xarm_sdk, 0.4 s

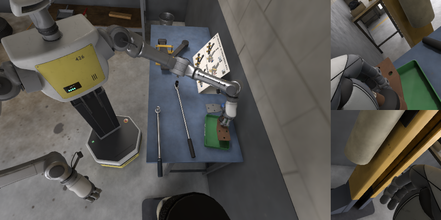R 486 -225 146, 0 0 -100, 99 17 0, 43, tips 14 21 134, 25 81 135, 7 80 136, -11 81 131. L 638 587 141, 0 0 -100, -77 64 0, 40, tips 14 -23 134, 26 -79 136, 7 -79 136, -11 -47 60. Base. Camera 713 -31 1025, -35 36 -87, 64 77 7
right.set_servo_cartesian([486.1, -225.3, 145.6, 180.0, 0.0, 99.8])
right.set_gripper_position(353)
right.move_thumb(13.7, 21.0, 134.1)
right.move_index(25.1, 80.5, 135.0)
right.move_middle(6.5, 80.1, 135.5)
right.move_ring(-11.3, 81.1, 130.9)
left.set_servo_cartesian([638.3, 587.0, 141.3, 179.9, 0.1, -129.9])
left.set_gripper_position(324)
left.move_thumb(14.0, -22.8, 134.0)
left.move_index(25.9, -78.5, 135.7)
left.move_middle(6.9, -78.5, 135.7)
left.move_ring(-10.7, -47.1, 60.0)
base.move(0.0, 0.0, 0.0)

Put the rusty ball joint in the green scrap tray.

right.set_servo_cartesian([486.0, -225.4, 145.7, 180.0, -0.1, 99.8])
right.set_gripper_position(354)
right.move_thumb(13.5, 20.1, 134.5)
right.move_middle(6.6, 80.0, 135.5)
right.move_ring(-11.3, 81.0, 131.0)
left.set_servo_cartesian([634.4, 589.6, 66.9, 180.6, 0.0, -130.4])
left.set_gripper_position(205)
left.move_thumb(16.0, -56.8, 123.0)
left.move_index(23.4, -58.5, 130.5)
left.move_middle(5.8, -59.9, 128.6)
left.move_ring(-10.6, -46.5, 60.4)
